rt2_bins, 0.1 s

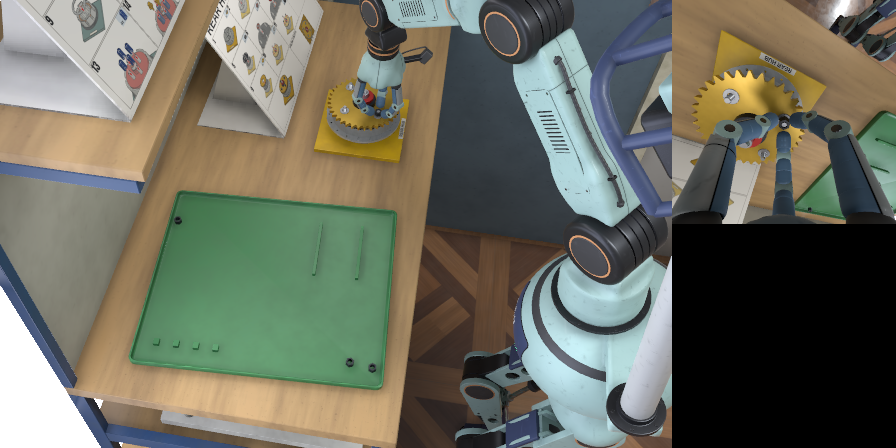R 391 -347 100, 0 0 -100, 6 100 0, 16, tips 0 -16 147, 14 8 147, -14 8 147. Base. Camera 290 795 1255, 9 -59 -81, -98 -17 1

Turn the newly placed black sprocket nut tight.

0 128 128 127 128 128 144 226 128 128 128 128 128 128 128 128 128 128 128 128
